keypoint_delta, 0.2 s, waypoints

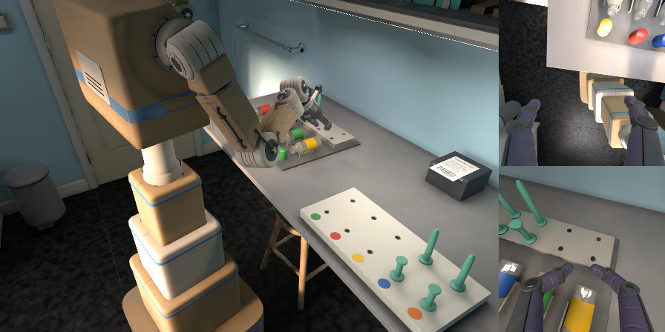R 229 590 1086, 48 77 43, 68 -2 -73, 25, tips 0 -21 146, 0 21 146. L -228 471 1253, 0 100 0, 62 0 -79, 126, tips 0 75 146, 0 -74 147. Base. Camera 671, -2 57 82, 100 4 0

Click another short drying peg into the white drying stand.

R482509547497492509495493520t500500500i500500500 L500500500 B500500500
